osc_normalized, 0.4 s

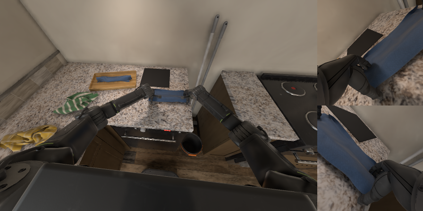R 642 -145 927, 0 0 -100, 99 14 0, 69, tips 12 -2 104, 18 80 105, 3 80 105, -10 80 102, -23 78 90. L 629 106 927, 1 0 -100, -100 0 -1, 70, tips 12 2 105, 18 -80 105, 3 -80 105, -11 -81 103, -23 -79 90. Base. Head 6 54. Camera 127 7 1542, 58 6 -81, 10 -100 0

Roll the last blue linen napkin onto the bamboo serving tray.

[-0.001, 0.006, -0.005, 0.000, 0.000, 0.000, -0.69, 0.000, 0.000, 0.000, 0.000, 0.000, 0.000, 0.000, 0.000, 0.000, 0.000, 0.000, 0.000, 0.000, 0.000, 0.000, -0.003, 0.004, -0.023, 0.000, 0.000, 0.000, -0.74, 0.000, 0.000, 0.000, 0.000, 0.000, 0.000, 0.000, 0.000, 0.000, 0.000, 0.000, 0.000, 0.000, 0.000, 0.000, 0.000, 0.000, 0.000, 0.000, 0.000]
